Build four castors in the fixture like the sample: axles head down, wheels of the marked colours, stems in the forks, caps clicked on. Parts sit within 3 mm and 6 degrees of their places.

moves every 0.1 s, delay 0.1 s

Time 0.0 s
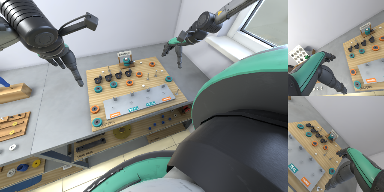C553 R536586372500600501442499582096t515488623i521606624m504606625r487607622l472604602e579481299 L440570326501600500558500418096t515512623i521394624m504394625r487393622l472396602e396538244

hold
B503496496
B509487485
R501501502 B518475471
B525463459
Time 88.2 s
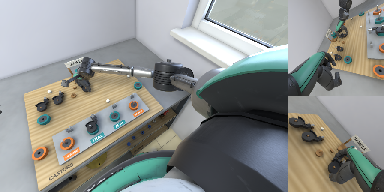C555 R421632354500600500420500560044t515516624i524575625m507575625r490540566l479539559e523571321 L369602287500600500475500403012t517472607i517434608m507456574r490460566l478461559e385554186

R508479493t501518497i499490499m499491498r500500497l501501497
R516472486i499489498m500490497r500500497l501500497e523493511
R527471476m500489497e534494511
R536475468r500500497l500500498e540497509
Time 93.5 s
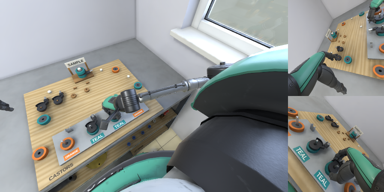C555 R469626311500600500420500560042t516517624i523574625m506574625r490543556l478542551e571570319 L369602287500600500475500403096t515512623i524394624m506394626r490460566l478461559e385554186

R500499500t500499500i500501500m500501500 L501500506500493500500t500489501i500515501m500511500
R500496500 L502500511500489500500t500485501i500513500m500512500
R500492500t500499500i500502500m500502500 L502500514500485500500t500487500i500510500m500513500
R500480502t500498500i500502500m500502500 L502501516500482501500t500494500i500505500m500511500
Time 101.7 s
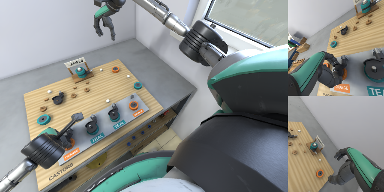C555 R457574392500600500413500550062t515508624i524585625m506585626r490540566l478539560e544547334 L422626278499600501587501452042t515482624i524426625m506425625r490457556l478458551e397579194

hold
L500501500t501487498i499507499m500508498
L500500500t500496500i500502500m500503500
L500496499t500501500i500499500m500499500
L500491500t500501500i500498500m500498500
L497481505500501500500t500501500i500498500m500498500
L492474513t500502500i500498500m500498500
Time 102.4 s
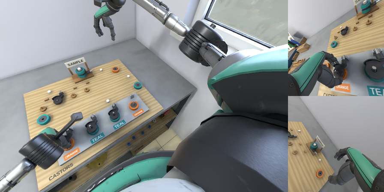C555 R457575392500600500413500550062t515508624i524585625m506585626r490540566l478539560e544547334 L422624278499600500587501451045t515484624i524424625m506423626r490457556l478458551e397578194

L483475526500502500500t500505500i500495500m500495500r500501501l500501501e493491519
L476480538499503500500t500507500i500492500m500492500r500501502
L471488546500503500500r500502506l501502505
L471496548500503500500r500501504l501501503
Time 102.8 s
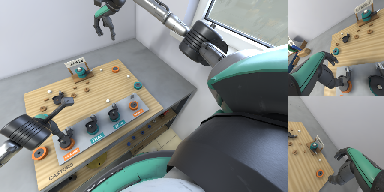C555 R457574392500600500413500550062t515508624i524585625m506585626r490540566l478539560e544547334 L416615288500600500586500449054t515488624i524419625m506418626r490457557l478459551e394575202

L470501548500504500500i500498500r500502507l501501506
L470504547501504500500l500501504e503494528
L470507547501503500500r500501505l500501504e504493529
L471510547501503501500r500500502l500500502
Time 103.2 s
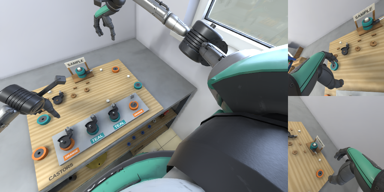C555 R457574392500600500413500550062t515508624i524585625m506585626r490540566l478539560e544547334 L405614306500600499584499445062t515491624i524415625m506415626r490459563l479460556e395574214

L472515545501503501500
L475519540501503501500
L482521528
L489519517502501501500
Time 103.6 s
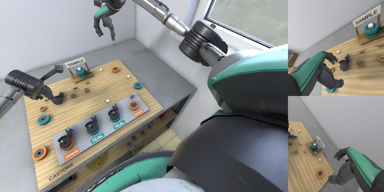C555 R457575392500600500413500550062t515508624i524585625m506585626r490540566l478539560e544547334 L391621327501600499581499441062t515492624i524415625m506415626r490460566l478461559e400572228

L495514507
L499509501
hold
L500501500500500500500
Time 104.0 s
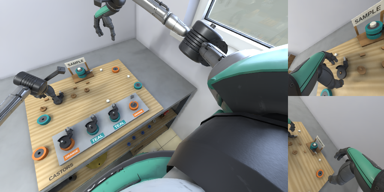C555 R457575392500600500413500550062t515508624i524585625m506585626r490540566l478539560e544547334 L388626331500600500580500440062t515492624i524415625m506415626r490460566l478461559e402573231

L500500500
hold
hold
hold
L501504498t500495500i500505500m501505500
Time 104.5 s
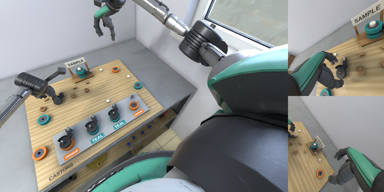C555 R457575392500600500413500550062t515508624i524585625m506585626r490540566l478539560e544547334 L388627331500600500580500440062t515492624i524415625m506415626r490460566l478461559e402573231

L501509498
L501511499t500495500i500505500m500505500
L500509500t500496500i500505500m500505500
L500507500t500496500i500505500m500505500
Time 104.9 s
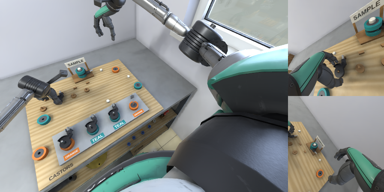C555 R457575392500600500413500550062t515508624i524585625m506585626r490540566l478539560e544547334 L389630331500600500580500440053t515487624i524419625m507419626r490460566l478461559e403575231

L500504500t500496500i500505500m500506500
Lt500496500i500505500m500506500
Lt500501500i500505500m500501500
L500500499t501495500i499502500m500503499
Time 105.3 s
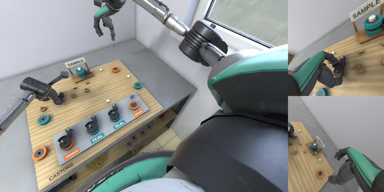C555 R457575392500600500413500550062t515508624i524585625m506585626r490540566l478539560e544547334 L388632331500600500580500440045t515484624i524425625m506424626r490460566l478461559e404575231

L500499499t501488498i499505499m500506498r500500497l501500498
L500495499t502481496i499507498m500509497
L502490499t501483497r500500497l501500497e495495499
L511480499t501483497i499510499m500510498r500500497
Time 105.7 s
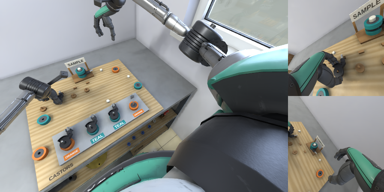C555 R457575392500600500413500550062t515508624i524585625m506585626r490540566l478539560e544547334 L388631331500600500580500440042t515482624i524425625m506425625r490460563l479461558e404575231

L524474498r500500497l501500498
L539474497m499511497r500500497l500500498
L548478497i499510498r500500497l500500498
L554482497
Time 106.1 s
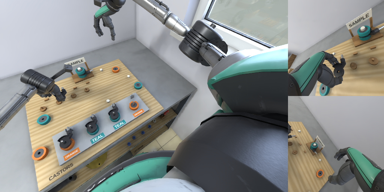C555 R457574392500600500413500550062t515508624i524585625m506585626r490540566l478539560e544547334 L397622330500600500580500440042t515482624i524425626m506425626r490460561l479460555e402574231

L555486497t500483497r500499497l500499498
L555489497e514503514
L556491497e516503516
L556492496i499508498m500508498r500499499l500499498e520504517
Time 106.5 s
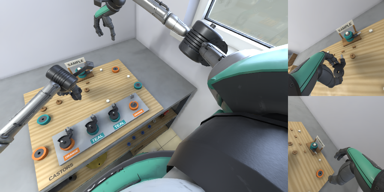C555 R457575392500600500413500550062t515508624i524585625m506585626r490540566l478539560e544547334 L423616329500600500580500440042t515482624i524426625m506426625r490459557l479460553e408576235

L556494496e523506517
L556495497e526505518
L556497497r499499499e528505518
L556498497500500500500e530504518
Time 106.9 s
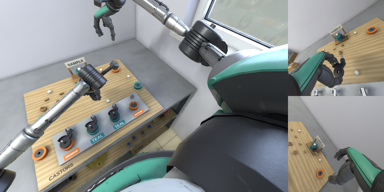C555 R457575392500600500413500550062t515508624i524585625m506585626r490540566l478539560e544547334 L444614328500600500580500440042t515482624i524426625m506426625r490458557l478459551e417578243

L556499496e531502518
L556500496e528493521
L555501497e524483524
L551502497e523478525
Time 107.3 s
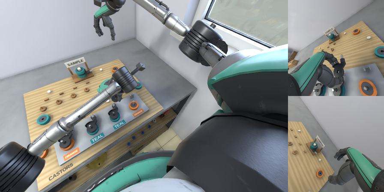C555 R457574392500600500413500550062t515508624i524585625m506585626r490540566l478539560e544547334 L471613326500600500580500441042t515482624i524426625m506426625r490458556l478459551e430578251

L545503497e522477522
L533503497e517481516
L520503498e511487510
L509503499e505494505
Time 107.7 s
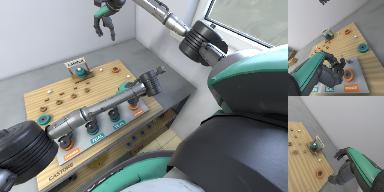C555 R457575392500600500413500550062t515508624i524585625m506585626r490540566l478539560e544547334 L488615325500600500580500441042t515482624i524426625m506426625r490458556l478459551e439569260

L502502500
L500501500500501500500
hold
hold
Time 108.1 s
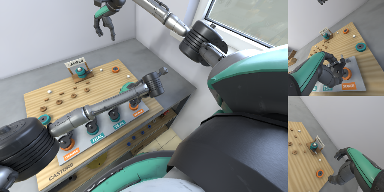C555 R457575392500600500413500550062t515508624i524585625m506585626r490540566l478539560e544547334 L490616325500600500580500440042t515482624i524426625m506426625r490458556l478459551e440567261

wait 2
L500500502
L500500503
L500500503
L500501502
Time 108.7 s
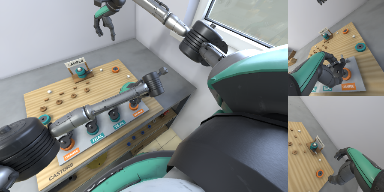C555 R457575392500600500413500550062t515508624i524585625m506585626r490540566l478539560e544547334 L490616326500600500580500440042t515482624i524426625m506426625r490458556l478459551e441567261

L500503500
L500506499t500482496m501508498r500499500
L500511500
L500514500
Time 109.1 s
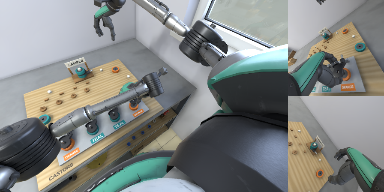C555 R457575392500600500413500550062t515508624i524585625m506585626r490540566l478539560e544547334 L490617327500600500580500440042t515482624i524426625m506426625r490458556l478459551e441568261

L500515500
L500515500
L500511500
L500508500
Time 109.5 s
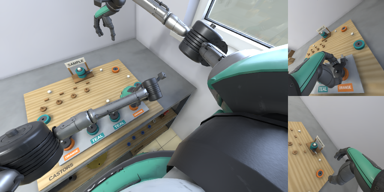C555 R457575392500600500413500550062t515508624i524585625m506585626r490540566l478539560e544547334 L490624327500600500580500440042t514482624i524426625m507425625r490457556l478459551e442570260

L500505499
L500503499
hold
hold
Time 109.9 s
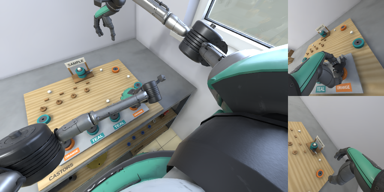C555 R457575392500600500413500550062t515508624i524585625m506585626r490540566l478539560e544547334 L490626327500600500580500440042t514482624i524426625m507425625r490457556l478459551e442571260

L500500500t501491499i499504500m500505499
L500499500t500501500i500501500m500501500
L500496500i500499500m500499500
L499490500t500501500i500498500m500498500
L496479499t500501500i500497500m500497500e492491504
L492469498500501500500t500502500i500497500m500497500
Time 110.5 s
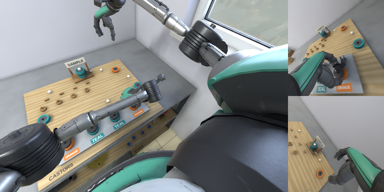C555 R457575392500600500413500550062t515508624i524585625m506585626r490540566l478539560e544547334 L490624327500600500580500440046t514485624i524424625m507424626r490457556l478459551e442571260

L482463496500502500500t500508500i500492500m500492500r500501502l500500502
L471463495500503500500t501507500m500492500r500502506l500501503e465476501
L462467494499504500500i500494500r500501505l501502506e455464500
L456470493499504501500r500501503e454468493
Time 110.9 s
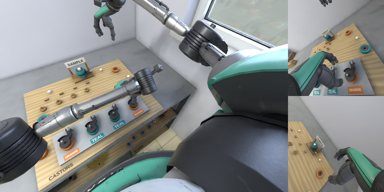C555 R457575392500600500413500550062t515508624i524585625m506585626r490540566l478539560e544547334 L484612326500600501579500438055t514489624i524419625m507419626r490458557l478459552e432564261

L453475492499505500500r500500502l500500503e455481484
L452478492499505500500r500500502l500500502e457486478
L451482492499505500500r500500502l500500502e459488474
L451484492499505500500r500500502l501501502e462489471
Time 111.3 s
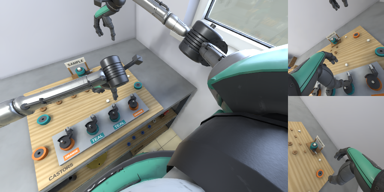C555 R457575392500600500413500550062t515508624i524585625m506585626r490540566l478539560e544547334 L463599322500600500574500432062t515492624i524415625m507414626r490459562l478460557e412554255

L450487491499505500500r500500502e464490467
L449488492500506500500e467489465
L449490492500506500500r500501501
L449492492500505500500r500501501
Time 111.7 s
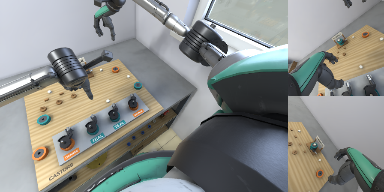C555 R457575392500600500413500550062t515508624i524585625m506585626r490540566l478539560e544547334 L444593319500600500569500428063t515492624i524415625m507414626r490459565l479461559e397549241

L449493492500505500500e479499461
L449495492499505500500
L453497493500505500500
L460498494500504500500
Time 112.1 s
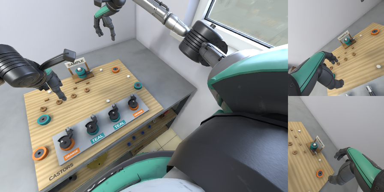C555 R457575392500600500413500550062t515508624i524585625m506585626r490540566l478539560e544547334 L422590316500600500563500422063t515492624i524415625m507414626r490460566l479461559e387548225

L472499495500503500500
L483499497500502500500
L492500499
hold
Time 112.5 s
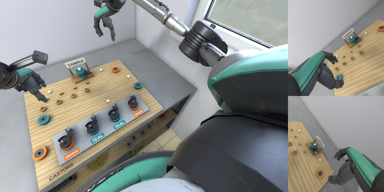C555 R457575392500600500413500550062t515508624i524585625m506585626r490540566l478539560e544547334 L407590313500600500558500418063t515492624i524415625m507414626r490460566l479461559e384547216

hold
hold
hold
Re496509498
Re492516496
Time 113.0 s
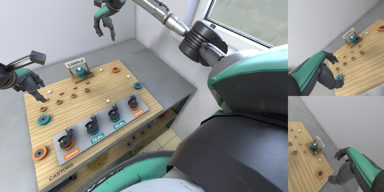C555 R457575392500600500413500550062t515508624i524585625m506585626r490540566l478539560e544547334 L406590313500600500558500418063t515492624i524415625m507414626r490460566l479461559e384547215

Re489519495
Re488518494
Re486517494
R500499500e487515493
